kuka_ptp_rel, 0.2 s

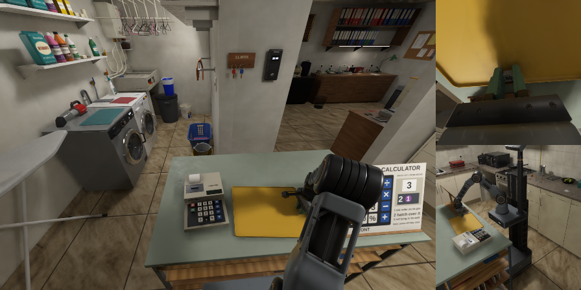R joints 38 37 104 0 40 53, 419 -282 26, -1 0 -100, 100 -2 -1, 18. Torso joints 497. Base. Camera 28 159 702, 82 -7 -57, -9 -100 0

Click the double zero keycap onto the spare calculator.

PTP_REL {A1 -0.60, A2 -2.10, A3 1.07, A4 -0.03, A5 1.02, A6 -0.39}
GRIP(0.0)
